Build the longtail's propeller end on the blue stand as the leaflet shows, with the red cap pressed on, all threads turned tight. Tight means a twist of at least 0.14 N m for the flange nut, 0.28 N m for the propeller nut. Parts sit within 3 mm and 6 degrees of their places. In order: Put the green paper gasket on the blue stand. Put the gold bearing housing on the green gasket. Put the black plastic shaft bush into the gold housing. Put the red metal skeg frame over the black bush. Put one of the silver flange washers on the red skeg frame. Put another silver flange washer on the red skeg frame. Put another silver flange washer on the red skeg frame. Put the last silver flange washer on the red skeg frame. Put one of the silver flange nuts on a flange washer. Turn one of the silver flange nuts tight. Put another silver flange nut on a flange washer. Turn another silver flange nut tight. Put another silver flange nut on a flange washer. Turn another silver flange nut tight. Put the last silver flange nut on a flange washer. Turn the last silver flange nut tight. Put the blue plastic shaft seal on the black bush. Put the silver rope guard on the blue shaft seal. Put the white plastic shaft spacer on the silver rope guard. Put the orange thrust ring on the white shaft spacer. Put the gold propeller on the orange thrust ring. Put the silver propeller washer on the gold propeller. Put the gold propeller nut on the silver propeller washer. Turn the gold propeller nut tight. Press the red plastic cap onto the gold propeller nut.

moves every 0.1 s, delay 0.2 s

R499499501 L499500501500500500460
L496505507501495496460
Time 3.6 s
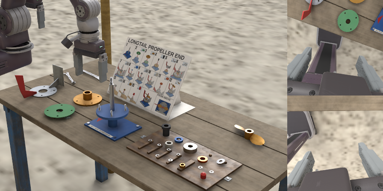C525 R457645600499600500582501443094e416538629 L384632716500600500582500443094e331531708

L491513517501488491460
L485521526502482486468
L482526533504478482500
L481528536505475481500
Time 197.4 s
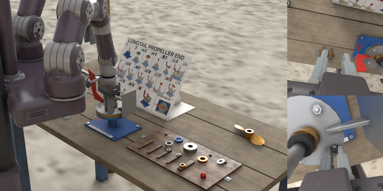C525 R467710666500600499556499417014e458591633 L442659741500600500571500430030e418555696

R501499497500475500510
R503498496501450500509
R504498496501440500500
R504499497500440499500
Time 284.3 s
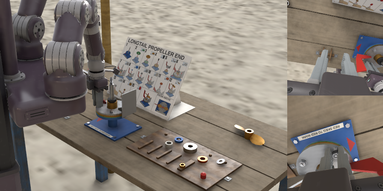C525 R454710680500600500456500590014e449596639 L442659741500600500571500430030e418554696

R500499502500561501500
R501499502500560501500
R501499501500556500500
R501499500500536500500
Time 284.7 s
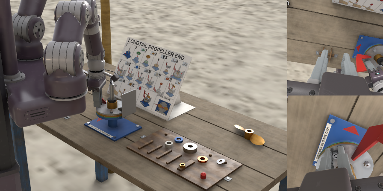C525 R454710682500600500552500585014e449597640 L442659741500600500571500430030e418554696

R500499499500510500510
R499499498501478500508
R498499497501452500500
R498499496500441499500
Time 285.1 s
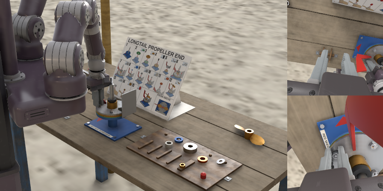C525 R454710682500600500567500575022e449597640 L442659741500600500571500430030e418554696

R499499496500440499500
R499499496500440499500
R500499496500440499500
R501499496500439500500
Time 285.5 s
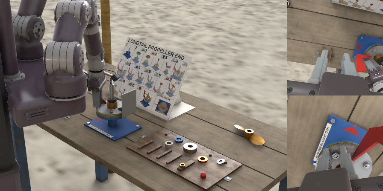C525 R454710681500600500497500600022e449596639 L442659741500600500571500430030e418554696

R501499496500443500500
R501499497501464500500
R500500498501491500478
R499500499500523500500
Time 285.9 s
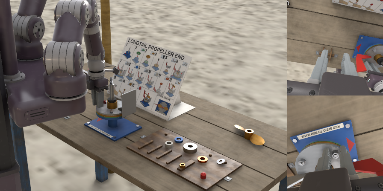C525 R454710680500600500424500565022e449596639 L442659741500600500571500430030e418554696

R498499501500547500500
R498499501500558501500
R498499502500560501500
R499499502500561501500
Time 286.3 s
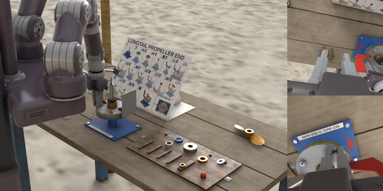C525 R454710680501600500466500594012e449596639 L442659741500600500571500430030e418554696

R500499502500561501500
R501499502500561501500
R501499501500556501500
R501499500500536500500
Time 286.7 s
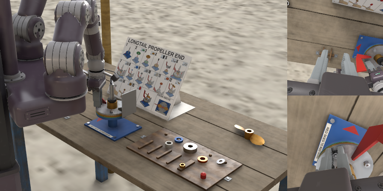C525 R454710681500600500542500591012e449597640 L442659741500600500571500430030e418554696

R500499499500509500510
R499499498501477500500
R498499497501453499500
R498500496500442499500
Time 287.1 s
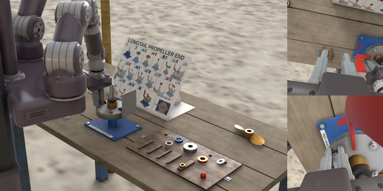C525 R454710682500600500566500575022e450597640 L442659741500600500571500430030e418554696

R499499496500440499500
R500499496500439499500
R500499496500439500500
R500499496500440500500
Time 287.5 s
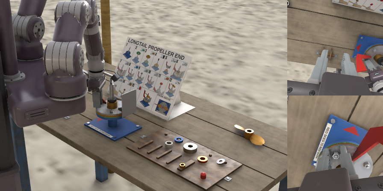C525 R454710681501600500485500599022e449596640 L442659741500600500571500430030e418554696

R501499497501444500500
R501499497501464499500
R500499498500490500478
R499499500500523500500
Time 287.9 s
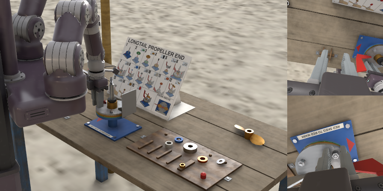C525 R454710680500600500424500565022e449596639 L442659741500600500571500430030e418554696

R498499501500548500500
R498499502500559500500
R499499502500560501500
R500499502501560501500
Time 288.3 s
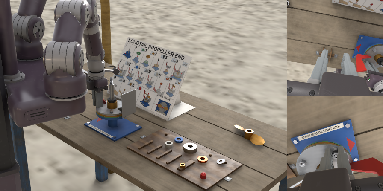C525 R454710680501600500456500590013e449596640 L442659741500600500571500430030e418554696

R500499502501561501500
R501500502500561500500
R502500501500556500500
R501499500500535500500
